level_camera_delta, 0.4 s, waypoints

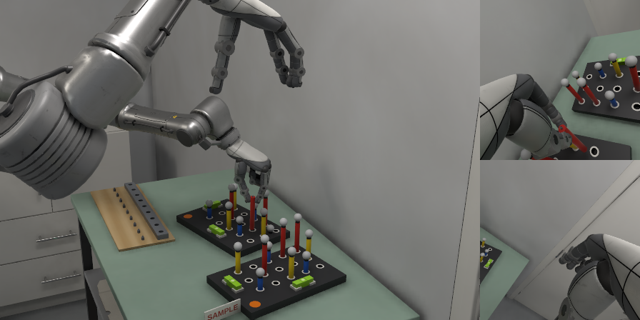R 18 228 940, 0 100 0, 92 0 40, 104, tips 9 -10 133, 25 112 135, 7 113 135, -11 113 131. L 32 650 1447, 1 100 1, -98 1 19, 0, tips 17 -39 134, 17 -61 135, 7 -49 68, -11 -46 60. Base. Camera 792, 0 36 93, 100 0 0

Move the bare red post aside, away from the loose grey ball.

R500500500 L498519498500502501499t500494498i501506498m500500501r500500501 B500500500
